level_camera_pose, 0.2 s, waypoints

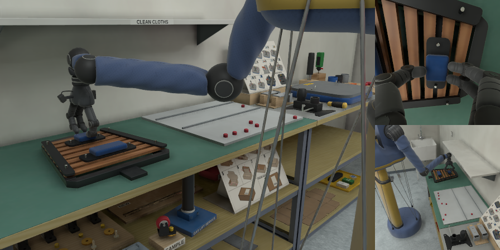R -365 382 1182, -2 100 1, -68 -2 74, 43, tips 0 -35 159, 15 31 160, -15 31 160. Base. Camera 1199, 0 28 96, 100 0 0
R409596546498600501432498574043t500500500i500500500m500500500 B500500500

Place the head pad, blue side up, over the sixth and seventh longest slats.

R409596546498600501432499574044t500499502i500502500m500502500
